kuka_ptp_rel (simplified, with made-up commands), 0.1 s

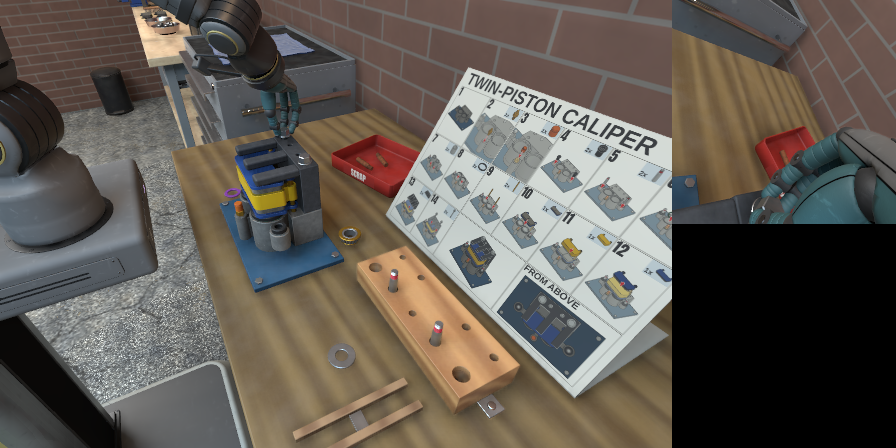R joints 26 2 11 124 47 41 -86, 438 -7 180, -1 0 -100, 79 61 -1, 9, tips 18 28 104, 20 49 105, 4 51 106. Torso joints 591. Base. Camera 252 -620 457, 33 72 -62, 90 -44 -3

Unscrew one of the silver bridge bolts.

PTP_REL {A1 -0.28, A2 4.62, A3 0.62, A4 -6.13, A5 -4.32, A6 7.62, A7 -6.67}
GRIP(0.0)
SET_thumb({thumb_x -1.3, thumb_y 0.2, thumb_z 0.1})
